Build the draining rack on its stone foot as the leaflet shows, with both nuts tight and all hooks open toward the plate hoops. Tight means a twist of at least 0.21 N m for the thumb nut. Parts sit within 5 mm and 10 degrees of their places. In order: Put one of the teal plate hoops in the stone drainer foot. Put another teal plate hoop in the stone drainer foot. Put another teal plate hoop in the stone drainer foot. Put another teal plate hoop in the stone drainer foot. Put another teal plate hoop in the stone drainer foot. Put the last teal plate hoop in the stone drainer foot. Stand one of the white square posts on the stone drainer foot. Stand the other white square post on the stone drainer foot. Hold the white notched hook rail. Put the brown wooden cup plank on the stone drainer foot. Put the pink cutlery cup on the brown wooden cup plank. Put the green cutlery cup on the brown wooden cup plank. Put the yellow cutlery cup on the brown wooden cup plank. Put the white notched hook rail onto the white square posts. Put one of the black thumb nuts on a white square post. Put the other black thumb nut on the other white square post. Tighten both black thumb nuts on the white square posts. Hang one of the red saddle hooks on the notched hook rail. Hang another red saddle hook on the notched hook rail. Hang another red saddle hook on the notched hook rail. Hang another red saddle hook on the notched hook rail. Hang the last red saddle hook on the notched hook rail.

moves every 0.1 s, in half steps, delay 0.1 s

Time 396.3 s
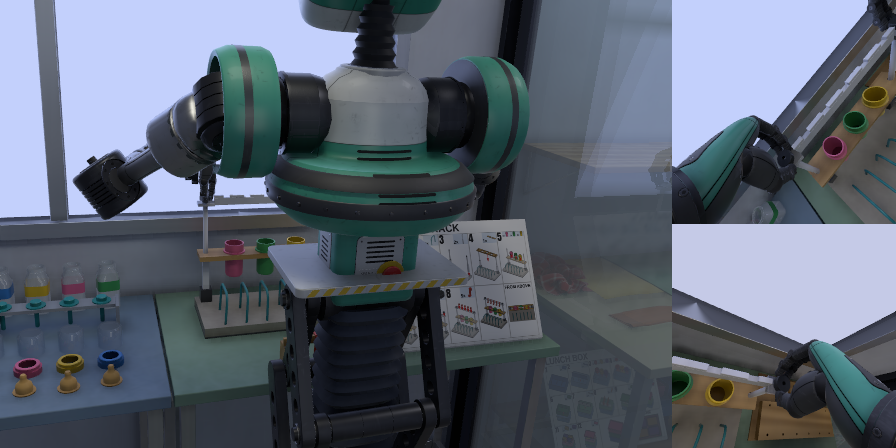C518 R500604646500600502499498600019t510530624i524561625m507565625r490543556l478542551e576572583 L428605621499600500500500400020t516469624i522434625m506435625r490457556l478458551e409572515

Rt507511498i499496499m499493498 Lt497488496i500507498m500506497
R502498501498500499500t499500500i500501500m500500501 L502498499500500500500t501500500i500499500m499500500
Rt500499500m500501500 L502498499500498500500t500501500m500499500
R502500499500498500500t501499500i500502500m500502500 Lt500501500i500498500m500499500
Rt501499500i500502500m500502499 L500500500498476499500t500501500i500497500m500498500
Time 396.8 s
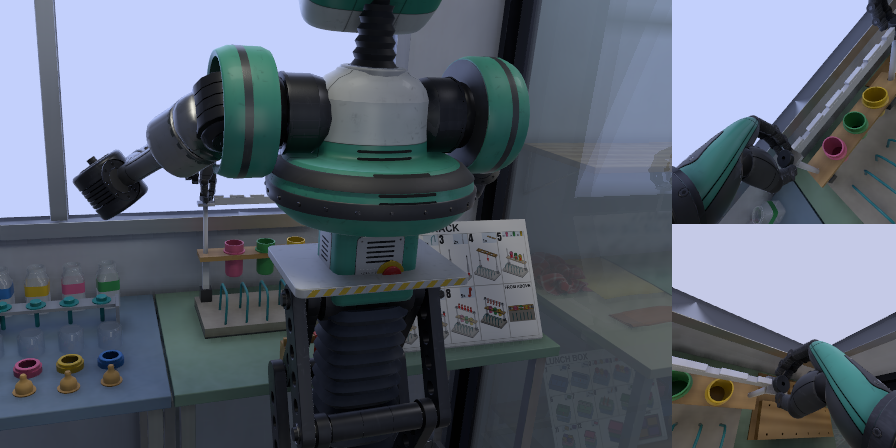C518 R500603647500600501499499600022t508528624i525562625m507566626r490543556l478542551e576571583 L428605621499600500501500400023t517471624i523434625m505433626r490457556l478458551e409572515

R502500499500500500500t501497500i500503500m500503500 L500500500498440499500t500503500i500496500m500497500
Rt503492500i500509500m500507500r500499502l500500502 L502500501500416500500t499506500i500495500m500495500r500501502l500501503
Rt504494500i499510500m500505500r500498506l501498505 L502498501500408500500i501497500m501497500r500502506
R500492500t504496501i499506501r500499504l500499503 L502498501499430502500i501499500r500502504l501503504
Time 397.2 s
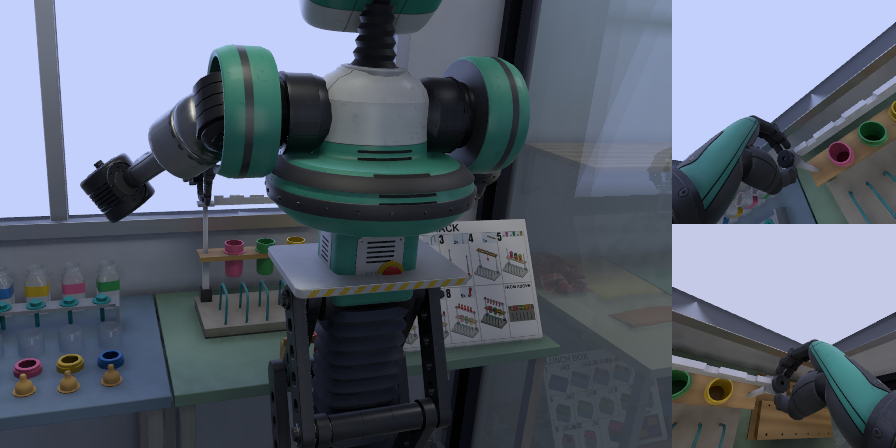C518 R501603646500600501498499600034t511522624i525570625m507572626r490542557l478542552e577572583 L428605621500600500544500410032t516476624i523428625m505429626r490457557l478459553e415575520

R498482499r500499502l500498505 L500498500499464502500t499500500m501501500r500501507l500501504
R498472499t502500500r500500502l500499504 Lt499493500i500506500m500507500r500501506l500501505
R498470499l501499503 Lt499490500i500511500m500511500
R498478499r500500502l501500502 L500500500500502500500t501491498i500505499m500505498r500500501l501500501
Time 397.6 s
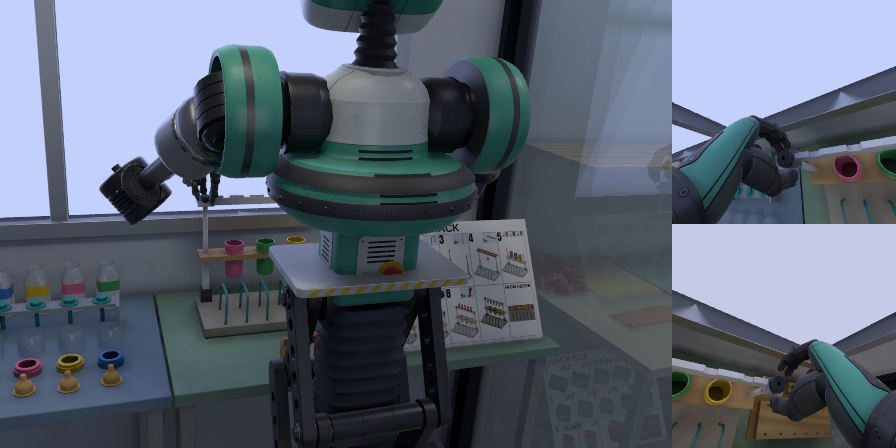C518 R500600646500600501498499600038t514520624i524573626m507573625r490541562l478539558e576570584 L428605621500600500565500424027t515474624i523431626m506432626r490460565l478461558e418576523

Rr500500502 Lt502480494i499509497m500509496r500500497l501499498
R500498500 Lt504468487i498513495m499515493
Rr500500502 Lt503469487i498515495m499518492r500500497l501500497
Lt503468486i498516495m499520491r500500497l500500498
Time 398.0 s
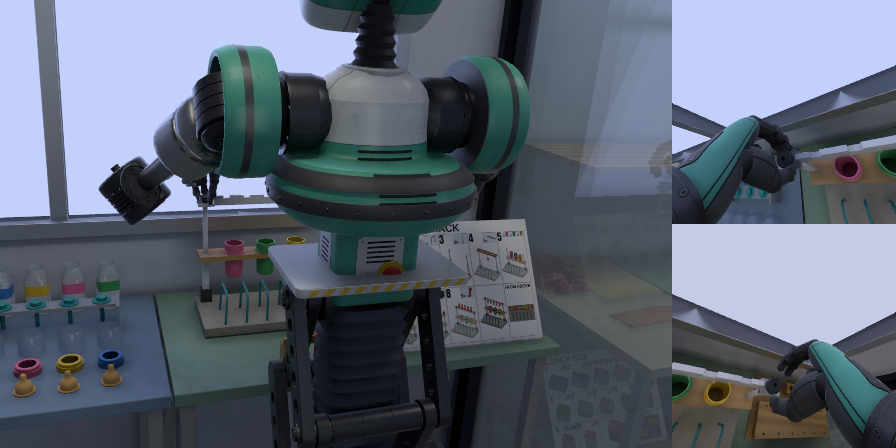C518 R500598646500600501498499600038t514520624i524573626m507573625r490541564l479539559e576570584 L428605621500600500564501423019t515469623i523436625m506433626r490460563l479460557e417576522

R501498498 Lm499521491l500500498
Rr500499501 Li498514495r500500497l500500498
Lt503470487m499520491l500499498
L498498499500516500500t503471488i498512496m499519492r500500497l500499498
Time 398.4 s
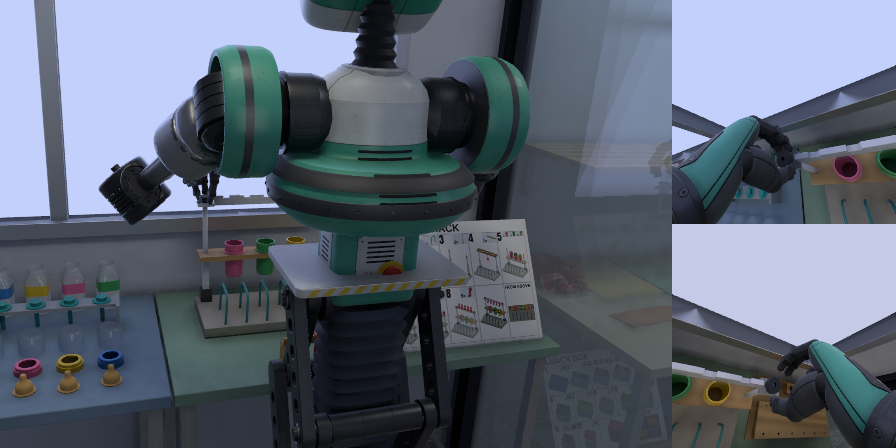C518 R500597646500600501498499600038t514520624i524573626m507573625r491540566l479539560e576570584 L428605621500600501564501423018t515469624i524438625m506433626r491460560l479460554e417576522

L498498499500540500500t503473489i498511496m499518492l500499498
L500498500500558500500t503474490i498510497m499516493r499499498l500499498
L501498498500564500500t502475491e467482475
L501498498500564500500t501476491i498509497m499514494l500499499
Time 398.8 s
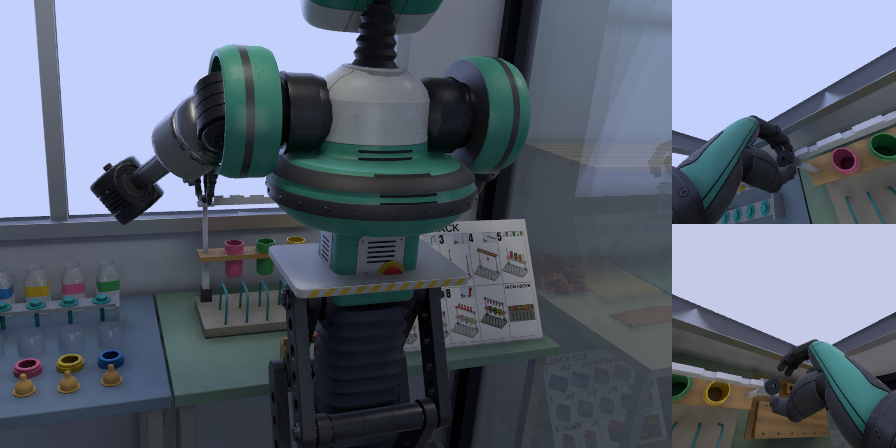C518 R500598646500600501498499600038t514520624i524573626m507573625r491540566l479539560e576570584 L428605621499600500543500410018t516469624i524438625m506435625r490459558l478459552e414575519

L500498500502564499500t500477492r500499499
L499498502502548499500t499478492m500513495
Lr500498499
Lt496477491i499512496
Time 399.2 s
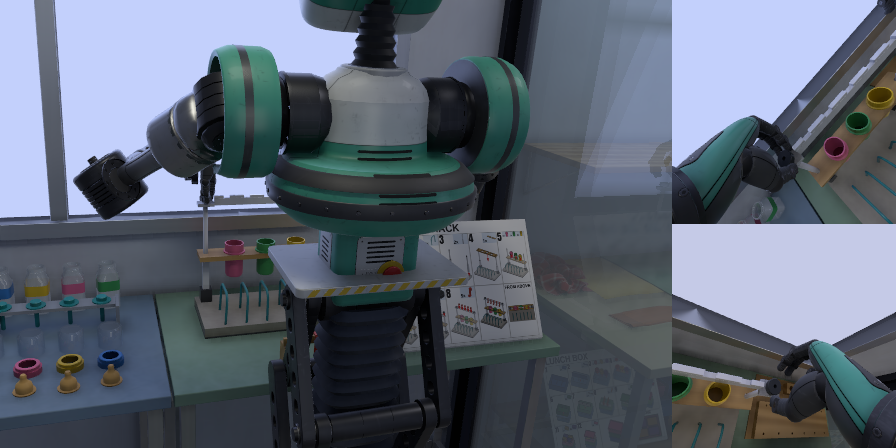C518 R500598646500600501498499600038t514520624i524573626m507573625r491540566l479539560e576570584 L428605621499600500501500400019t519470624i523435625m506436625r490458556l478458551e409572515

L502498499500502500500t496476491i499513496
hold
Lt497477491
Lt497488497i499506498m500506498
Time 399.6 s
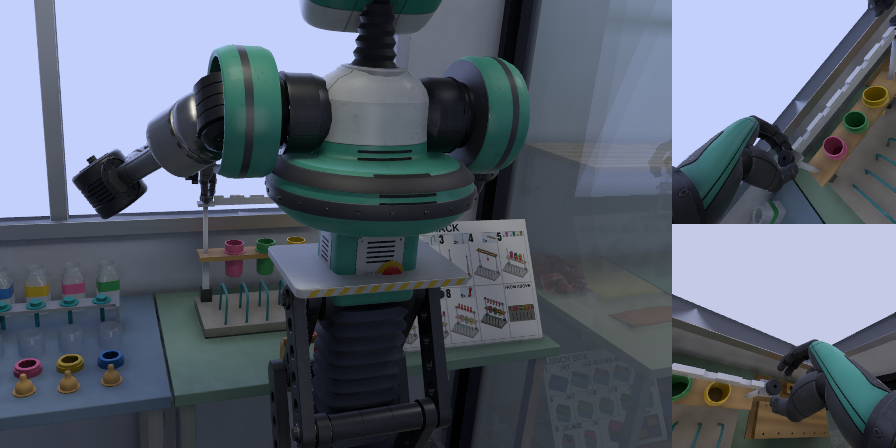C518 R500598646500600501498499600038t514520624i524573626m507573625r491540566l479539560e576570584 L428605621499600500500500400019t519470624i523435625m506435625r490457556l478458551e409572515

L502498501500500500500t500501500i500500499m500501500
L502498499498498499500i500499500m500499500
Lt500501500i500498501m500498500
L500500500500476500500t500501500i500497501m500498500
L500500500500440500500t500503500i500497500m500497500
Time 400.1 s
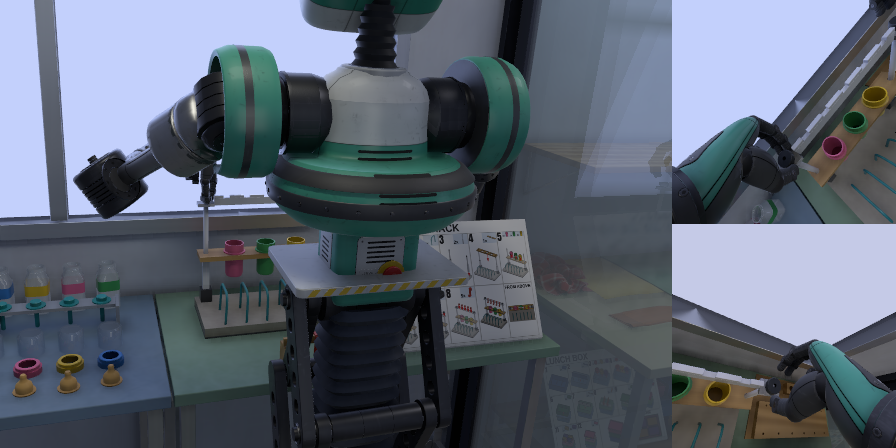C518 R500597646500600501498499600038t514520624i524573626m507573625r491540566l479539560e576570584 L428605621499600500508500400024t519472624i523433626m506433626r490457556l478458551e410572516

L500500500500416500500t498506500i500495500m500495500r500500503l500500502
L500500500500408500500t497505500m500496499r500501504l501502505
L502500501500428500500t497504500r500504505l500502503
L502498501499464502500t497499500i500502500m500501500r500502505l500502505
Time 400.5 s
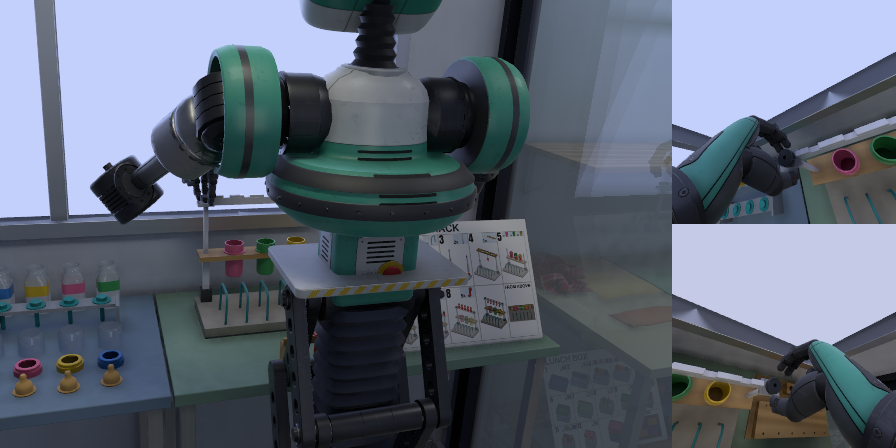C518 R500598646500600501498499600038t514520624i524573626m507573625r491540566l479539560e576570584 L428605621500600501561500421034t517477624i523428626m506428625r490459560l478460555e417576522

Lt498494500i501506499m500507500r500501506l500501505
Lt499490500i501507499m500511500l501501504
L498500499500502500500t500496500i500506500m500505500
Lt500501500m500500499
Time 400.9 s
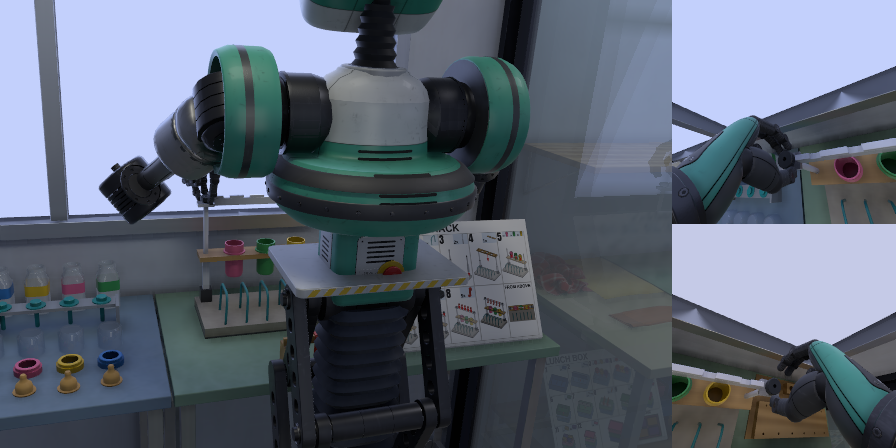C518 R500597646500600501498499600038t514520624i524573626m507573625r491540566l479539560e576570584 L428605621499600500564501423023t515473625i524435625m506434626r490460566l479461559e417576523

Li500504500
Lt501490498i499503499m500506498r500500499
Lt502475492i499509497m500513496r500500497l500499498
Lt503467487i498513495m499516494l501500497
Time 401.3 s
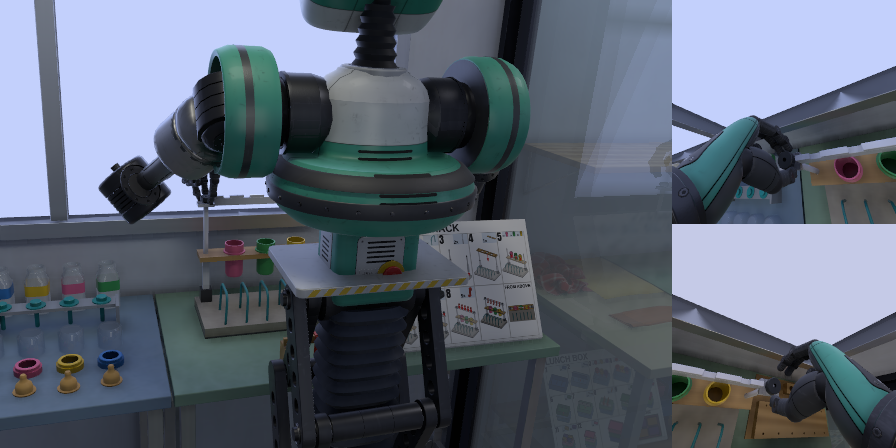C518 R500598646500600501498499600038t514520624i524573626m507573625r491540566l479539560e576570584 L428605621499600500564501423022t515473624i524437625m506434625r490460565l479461559e417576523

Lt503469488m499517493r500500497l501500497
Lt503469487i498513495m499519492r500500497l501499497
L499500498500516500500t503469487r500500497l501500498
L499500498500540500500t503470488i498512496m498518492r500500497l500500498
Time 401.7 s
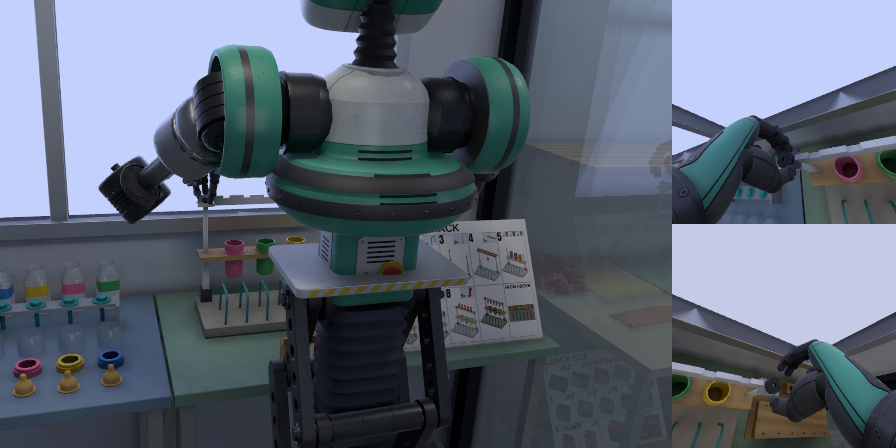C518 R501598646500600501498499600038t514520624i524573626m507573625r491540566l479539560e576570584 L428605621499600500561501420019t515470624i524438625m508435625r490460561l479460555e417576522

L500498500500558500500t503472489i497511496r500499497l500500498
L500498500500564500500t502474490i497510496m498516493l500500498
L500498500501564498500t501475491i498509497m499514494r500499498l500499498e471482478
L500498500501564498500t500476491r500499498
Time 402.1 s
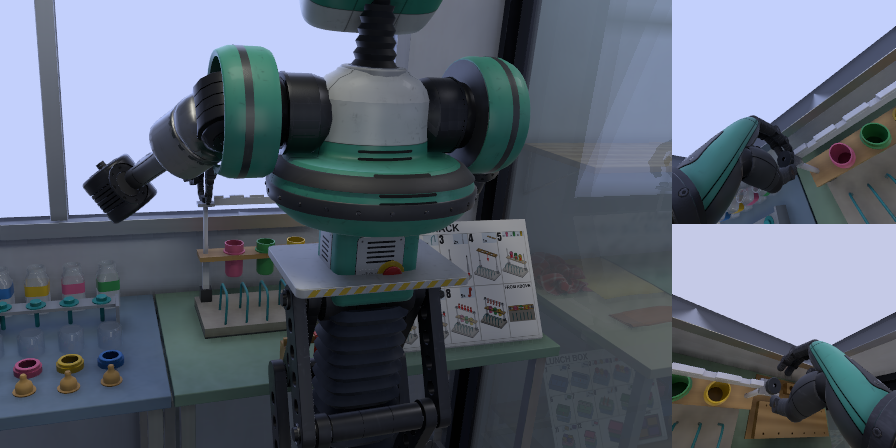C518 R500597646500600501498499600038t514520624i524573626m507573625r491540566l479539560e576570584 L428605621499600500521500402018t517470624i523437625m505436625r490459558l479460553e411573517

L500498500502548499500
L500498500502522499500t498476492r499499499l500499499
L502498501500506500500
Lt496476491i499513496m501512495r499499499l500499499
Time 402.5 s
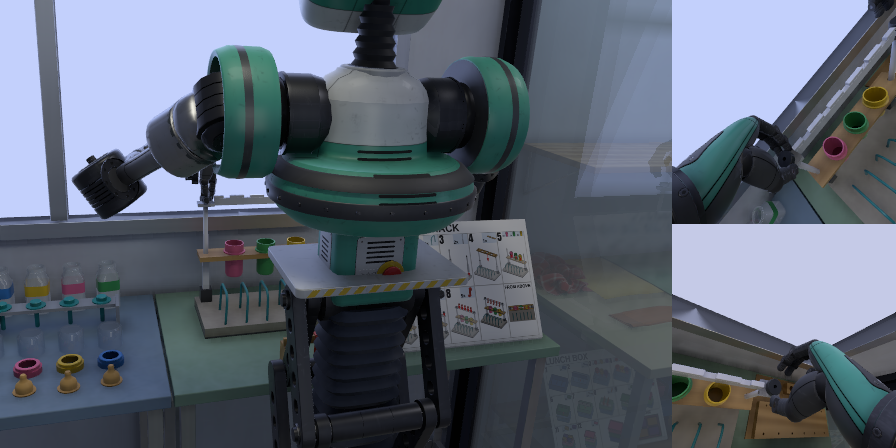C518 R500598646500600501498499600038t514520624i524573626m507573625r491540566l479539560e576570584 L428605621499600500500500400019t519470624i523436625m505437625r490458556l478459551e409571515

Lt497478492i499512496m500511495r500499499
Lt497489497i500506498m500506498
L501500498500500500500t501500500i500499500m499500500r500501501
L501500498500498500500t500501500m500499500r500501501l500501501
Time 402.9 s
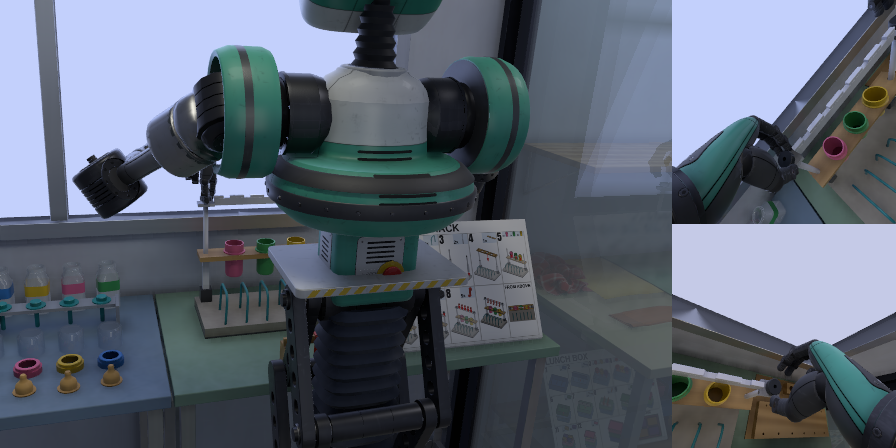C518 R500597646500600501498499600038t514520624i524573626m507573625r491540566l479539560e576570584 L428605621499600500501500400021t519471624i523435625m505436625r490458556l478458551e409571515

Lt500501500i500498500m500499500
L500500500500476500500t500502500i500497500m500498500
L500500500498440499500t500503500i500496500m500497500
L500500500498416499500t498506500i500495500m500494500r500501504l501500502
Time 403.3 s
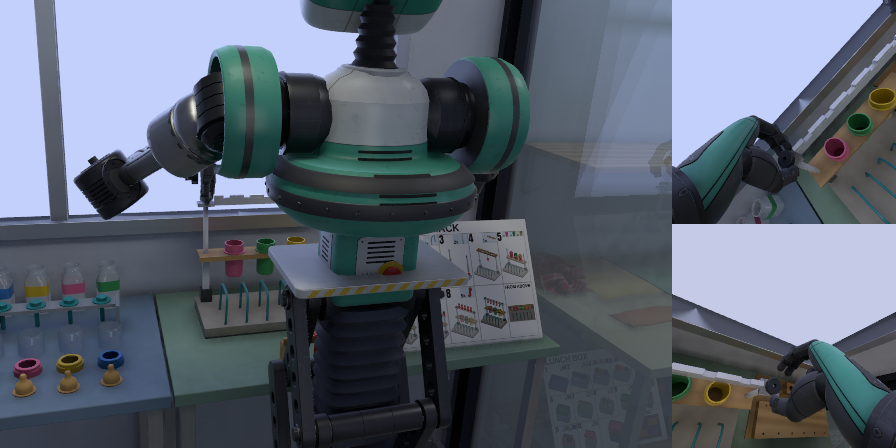C518 R500597646500600501498499600038t514520624i524573626m507573625r491540566l479539560e576570584 L428605621499600500521500402026t519474624i523432625m505433625r490458557l478459552e411573517

L502500501500408500500t497505500m501495500l501501505
L502498501500430500500t497503500
L502498501499466502500t497498500i501500500m501501500r500501505l501501506
L500500500499490502500t498494500i501506500m501507500r500500505
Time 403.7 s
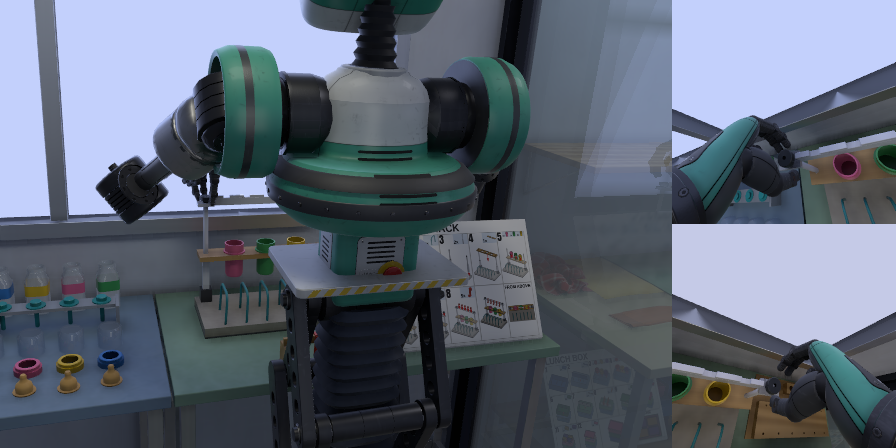C518 R501598646500600501498499600038t514520624i524573626m507573625r491540566l479539560e576570584 L428605621500600500564500423034t516478625i523428625m506429626r490460562l479461557e417576522

Lt499494500i500511500m500511500r500500504
Lt500495500i500505500m500506500
L500500500500502500500t500499500i500505500
Lt501484496i499505498m500507497r500500499l500500498
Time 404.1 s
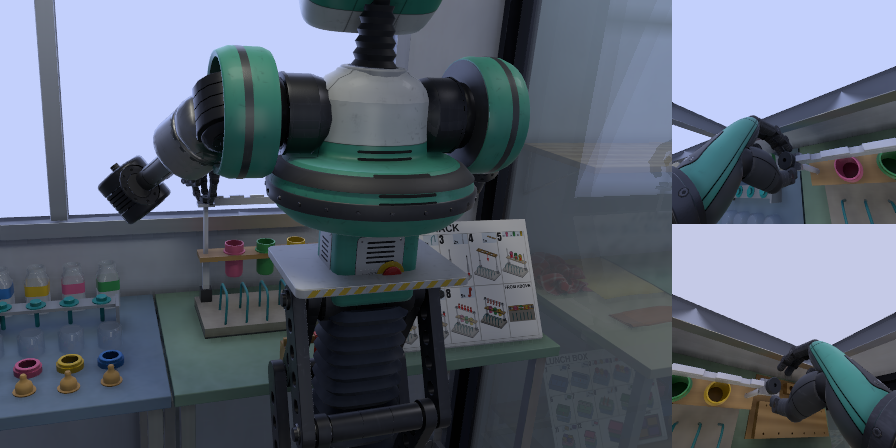C518 R500597646500600501498499600038t514520624i524573626m507573625r491540566l479539560e576570584 L428605621499600500564501423024t515474625i524436625m506435626r490460566l479461560e417576523

Lt503472490i498511496m499513494r500500497
L501500498t503467487i498513495m499516492l500500497
Lt503470488r500500497
Lt503471489m499518492r500500497l501499497
